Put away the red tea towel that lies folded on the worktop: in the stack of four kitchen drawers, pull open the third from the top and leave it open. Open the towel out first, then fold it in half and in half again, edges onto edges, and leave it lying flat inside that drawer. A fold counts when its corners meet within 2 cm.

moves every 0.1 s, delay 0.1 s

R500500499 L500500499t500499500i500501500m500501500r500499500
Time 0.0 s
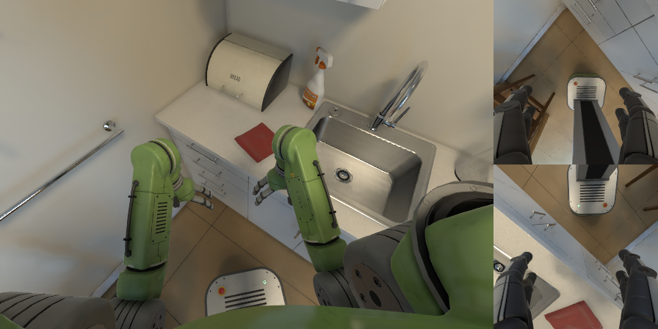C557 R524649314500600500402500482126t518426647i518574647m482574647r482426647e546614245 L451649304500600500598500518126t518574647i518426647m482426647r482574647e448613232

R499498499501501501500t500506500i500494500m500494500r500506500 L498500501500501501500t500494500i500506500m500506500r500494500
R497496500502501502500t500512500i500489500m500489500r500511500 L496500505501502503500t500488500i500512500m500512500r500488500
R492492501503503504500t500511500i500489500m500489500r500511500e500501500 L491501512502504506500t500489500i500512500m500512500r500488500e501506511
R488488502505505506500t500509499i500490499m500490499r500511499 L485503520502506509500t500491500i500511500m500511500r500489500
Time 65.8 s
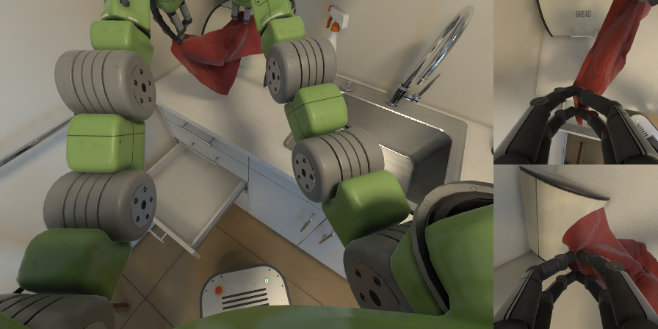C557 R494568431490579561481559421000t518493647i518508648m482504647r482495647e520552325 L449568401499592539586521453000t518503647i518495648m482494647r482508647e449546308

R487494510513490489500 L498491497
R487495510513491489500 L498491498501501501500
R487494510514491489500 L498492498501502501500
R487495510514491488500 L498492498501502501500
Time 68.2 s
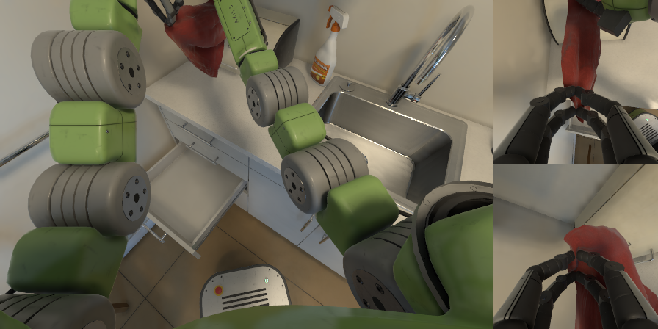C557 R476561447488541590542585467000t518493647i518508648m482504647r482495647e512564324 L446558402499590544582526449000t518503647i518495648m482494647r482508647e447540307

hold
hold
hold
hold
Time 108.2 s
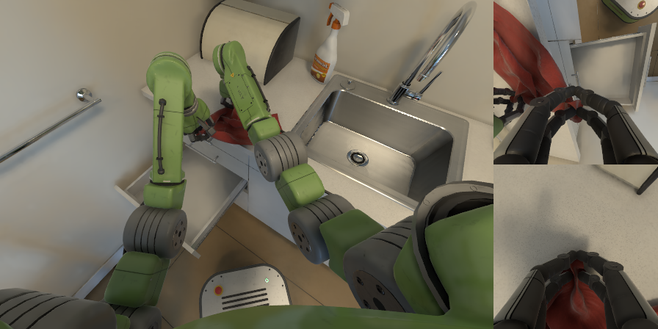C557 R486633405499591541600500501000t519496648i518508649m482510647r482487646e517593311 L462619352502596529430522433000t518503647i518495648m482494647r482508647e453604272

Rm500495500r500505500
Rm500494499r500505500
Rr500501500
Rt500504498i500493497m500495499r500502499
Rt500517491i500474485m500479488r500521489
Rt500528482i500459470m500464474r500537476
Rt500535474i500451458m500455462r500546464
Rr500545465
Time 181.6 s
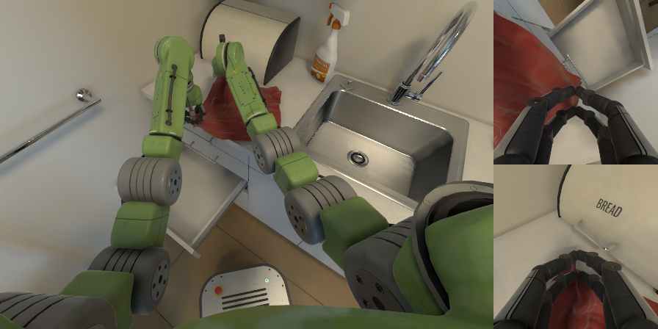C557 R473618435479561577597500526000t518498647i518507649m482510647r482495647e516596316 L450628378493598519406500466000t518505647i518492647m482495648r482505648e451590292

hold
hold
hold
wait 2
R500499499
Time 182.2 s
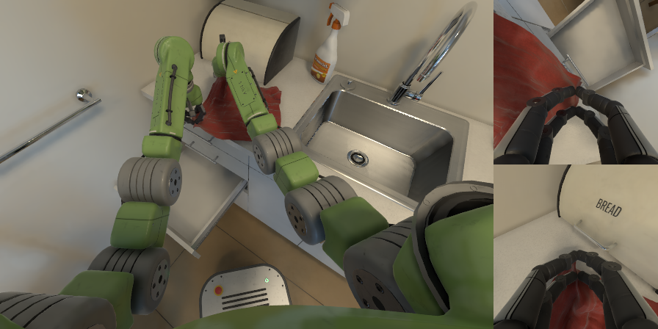C557 R473618435479561577597500526000t518498647i518507649m482510647r482495647e516596316 L450628378493598519406500466000t518505647i518492647m482495648r482505648e451590292

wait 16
R502496498 L502495499500501500500
R505491497500501500500 L504490499500502500500
R510483497500503501500 L507480500501503500500
R514475496499504501500 L510472500501505500500
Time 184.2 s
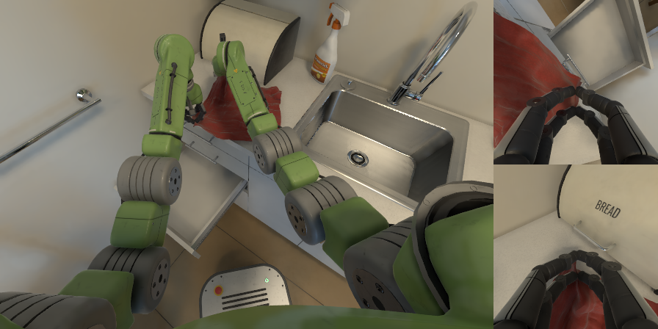C557 R474617434479561577597500526000t518498647i518507649m482510647r482495647e516596316 L450627378493598519406500467000t518505647i518492647m482495648r482505648e451589292

R518467495499505501500 L513462501502507500500
R520462495499506501500 L515457500502509500500
R522460495499506501500 L516453501502509500500
R521459495499506502500 L515453501501509500500
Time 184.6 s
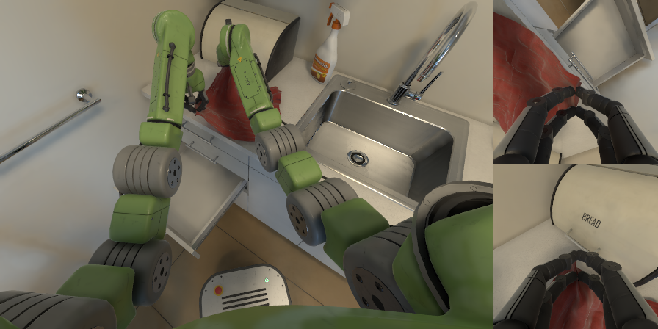C557 R481604433484561578598502519000t518498647i518507649m482510647r482495647e517593317 L455612378495598522403500476000t518505647i518492647m482495648r482505648e453581293

R519459496500507502500 L513453503502510501500
R517458498500507503500 L511452504502511501500
R514457500500506504500 L507452506503511501500
R511457502501506504500 L503452507503511501500
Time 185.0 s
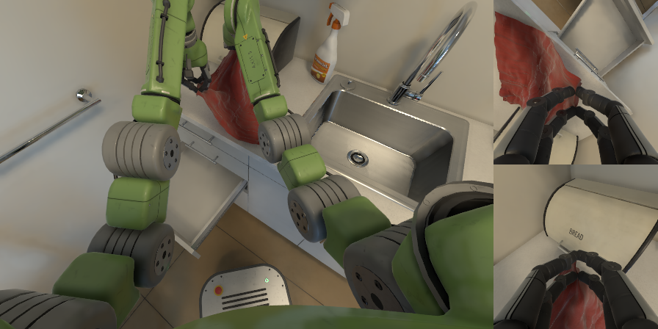C557 R489588432489561579599505510000t518498647i518507649m482510647r482495647e519586319 L461593380497597524401500490000t518505647i518492647m482495648r482505648e455567296

R507457504502506505500 L499453508504512502500
R504457505503505506500e499481505 L496452509504512502500e498473516
R502457506503505507500e499488507 L494453510504512502500e497473517
R501459507502505506500 L493454511504512502500
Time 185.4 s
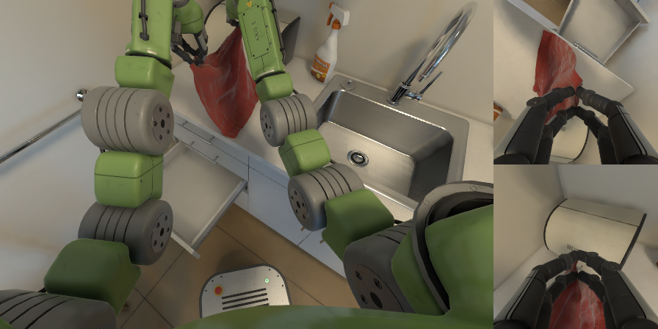C557 R492570434491558581599513502000t518498647i518507649m482510647r482495647e519576322 L461574384499596529400497506000t518505647i518492647m482495648r482505648e455554300

R501462506502504505500 L494459510504511502500
R501468504502504505500 L495465507503509502500t501481489i500527484m500530481r500469481
R501479501502503504500 L497475503503506501500t501477487i500532481m500534477r500465477
R501485500 L498484501502504501500t501482491i500525487m500528484r500472484
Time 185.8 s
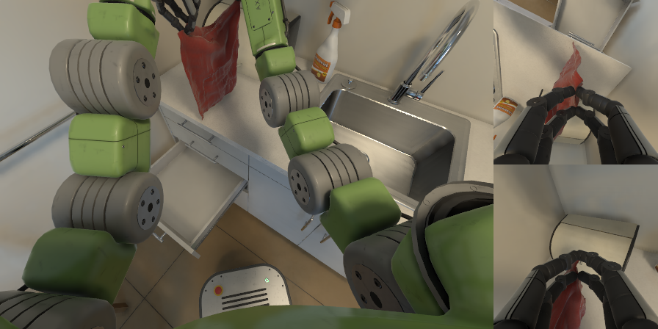C557 R493556437491556583598520497000t518498647i518507649m482510647r482495647e518565325 L459558389501595532402494520000t518505647i518492647m482495648r482505648e453540304

R501495499e502486496
L500498499
Li500525486
hold
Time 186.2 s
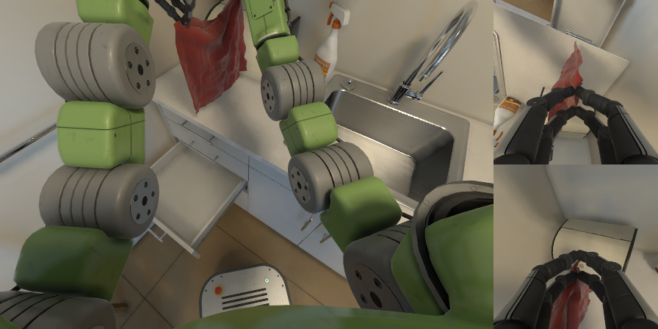C557 R493551438492554584597522495000t518498647i518507649m482510647r482495647e519560324 L458553390502594534403493525000t518505647i518492647m482495648r482505648e453537304

hold
hold
R500499498 L500499497
hold
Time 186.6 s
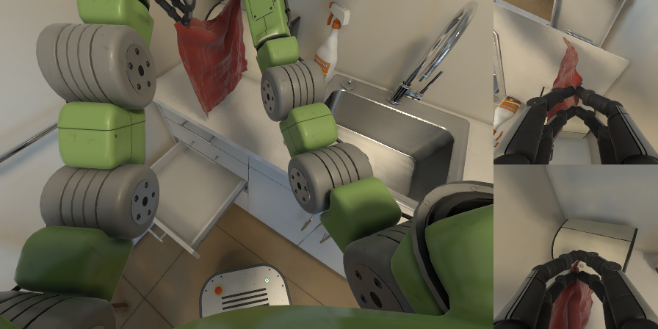C557 R493552438492554584597522495000t518498647i518507649m482510647r482495647e519561324 L458553390502594534403493525000t518505647i518492647m482495648r482505648e453537304

L500500497
L500500497
hold
hold
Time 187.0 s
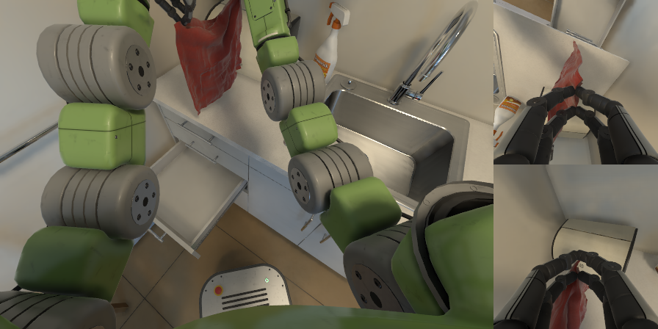C557 R493552438492554584597522495000t518498647i518507649m482510647r482495647e519561324 L458553390502594534403493525000t518505647i518492647m482495648r482505648e453538304

hold
hold
hold
hold
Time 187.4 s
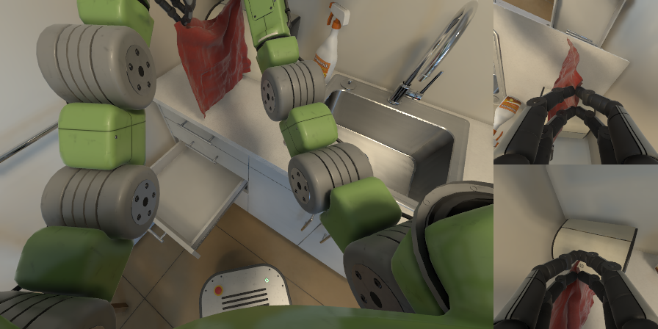C557 R493552438492554584597522495000t518498647i518507649m482510647r482495647e519561324 L458553390502594534403493525000t518505647i518492647m482495648r482505648e453538304

hold
hold
hold
hold
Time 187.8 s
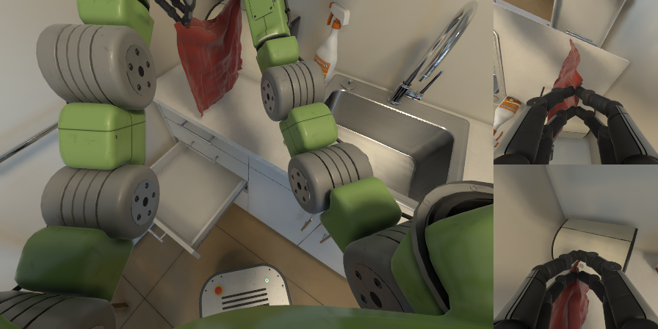C557 R493552438492554584597522495000t518498647i518507649m482510647r482495647e519561324 L458553390502594534403493525000t518505647i518492647m482495648r482505648e453538304

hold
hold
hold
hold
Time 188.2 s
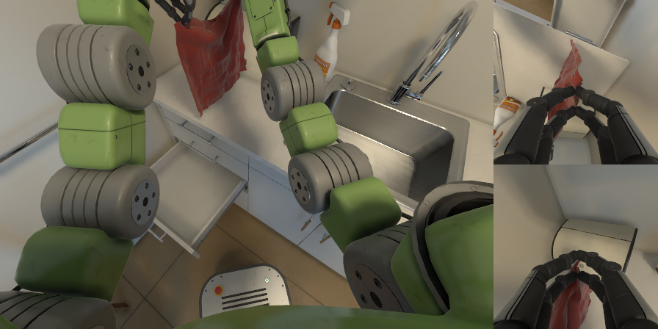C557 R493552438492554584597522495000t518498647i518507649m482510647r482495647e519561324 L458553390502594534403493525000t518505647i518492647m482495648r482505648e453538304

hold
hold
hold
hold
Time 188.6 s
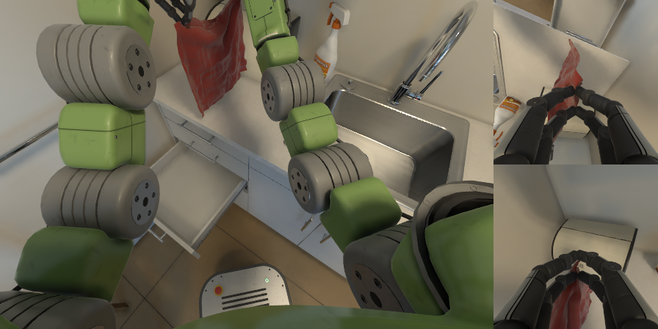C557 R493552438492554584597522495000t518498647i518507649m482510647r482495647e519561324 L458553390502594534403493525000t518505647i518492647m482495648r482505648e453538304

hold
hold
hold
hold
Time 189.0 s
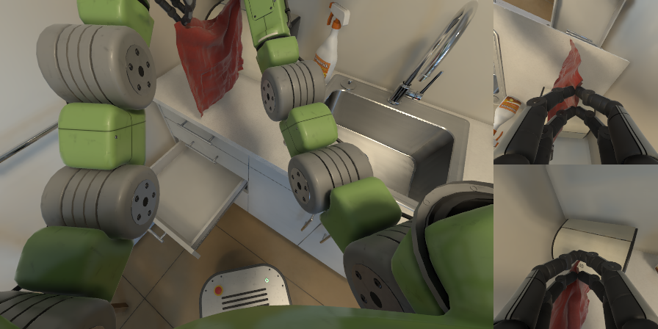C557 R493552438492554584597522495000t518498647i518507649m482510647r482495647e519561324 L458553390502594534403493525000t518505647i518492647m482495648r482505648e453538304

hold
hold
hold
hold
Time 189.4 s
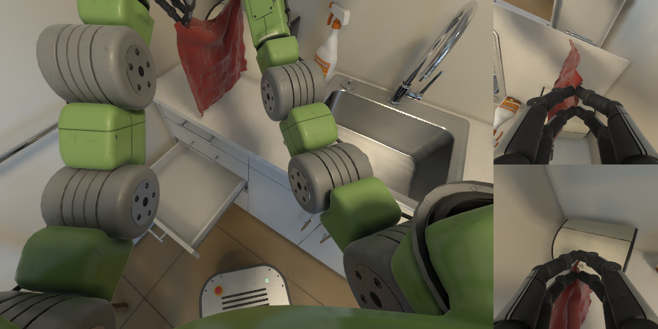C557 R493552438492554584597522495000t518498647i518507649m482510647r482495647e519561324 L458553390502594534403493525000t518505647i518492647m482495648r482505648e453538304

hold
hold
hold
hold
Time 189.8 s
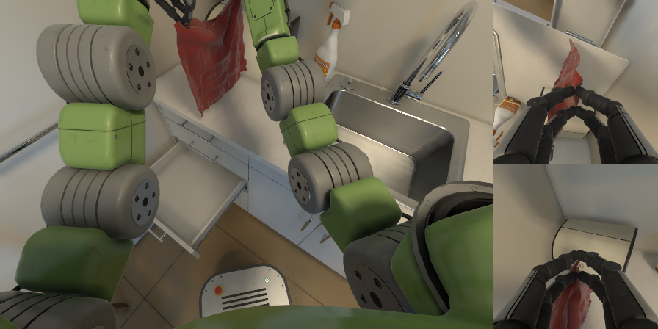C557 R493552438492554584597522495000t518498647i518507649m482510647r482495647e519561324 L458553390502594534403493525000t518505647i518492647m482495648r482505648e453538304

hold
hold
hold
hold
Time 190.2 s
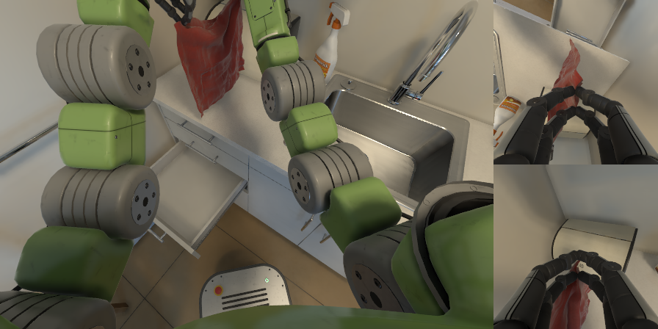C557 R493552438492554584597522495000t518498647i518507649m482510647r482495647e519561324 L458553390502594534403493525000t518505647i518492647m482495648r482505648e453538304

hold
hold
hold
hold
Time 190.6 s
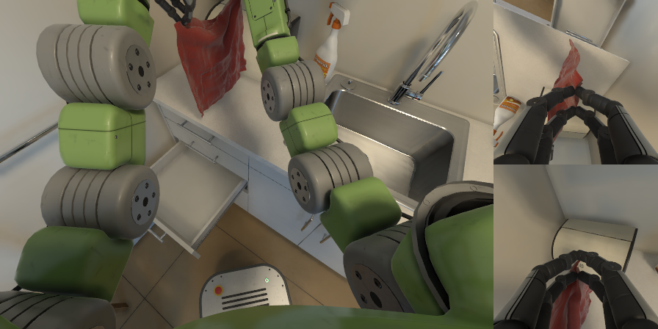C557 R493552438492554584597522495000t518498647i518507649m482510647r482495647e519561324 L458553390502594534403493525000t518505647i518492647m482495648r482505648e453538304

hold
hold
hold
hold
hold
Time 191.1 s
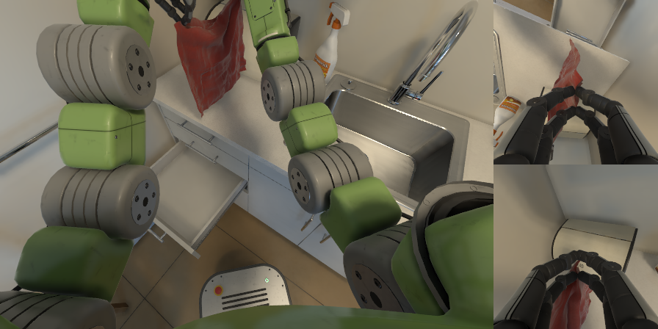C557 R493552438492554584597522495000t518498647i518507649m482510647r482495647e519561324 L458553390502594534403493525000t518505647i518492647m482495648r482505648e453538304

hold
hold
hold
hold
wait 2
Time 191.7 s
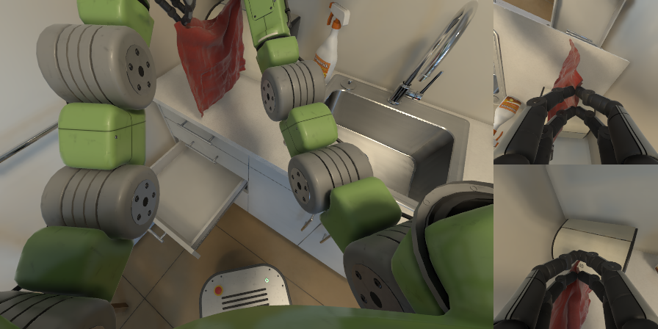C557 R493552438492554584597522495000t518498647i518507649m482510647r482495647e519561324 L458553390502594534403493525000t518505647i518492647m482495648r482505648e453538304

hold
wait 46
R503499497 L502499496
R506499494499501500500 L505499493501499500500
R512499491498501500500 L511500489502499499500
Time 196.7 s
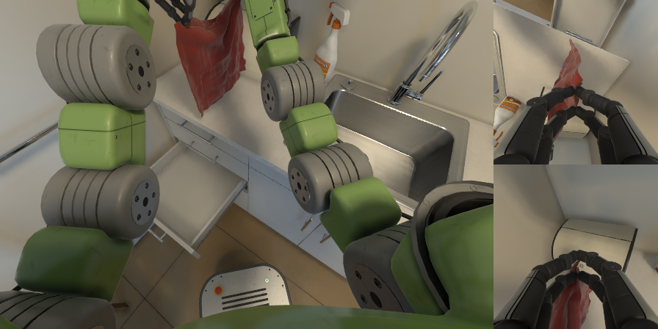C557 R493552438492554584597522495000t518498647i518507649m482510647r482495647e519561324 L458553390502594534403493525000t518505647i518492647m482495648r482505648e453538304

R517498487497501500500 L516500485502498499500
R524499483496501500500 L522499480503497499500
R529499479495501499500 L529498476504497498500
R534499477494502499500 L533499473504497498500t501481489i500528484m500530481r500469481
